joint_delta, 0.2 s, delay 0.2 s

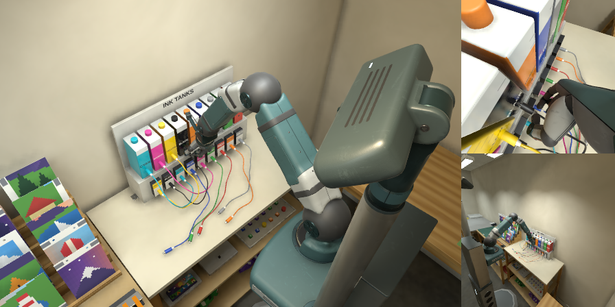R joints 9 45 102 15 102, 646 -62 147, 46 52 -72, -8 -78 -62, 6, tips 18 32 106, 18 62 108, 7 44 65. Torso joints 788. Base. Camera -110 531 1197, 46 -50 -74, -73 -68 1

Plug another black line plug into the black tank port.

R500497507495499501t500499500i500500500m499500509 B500500500
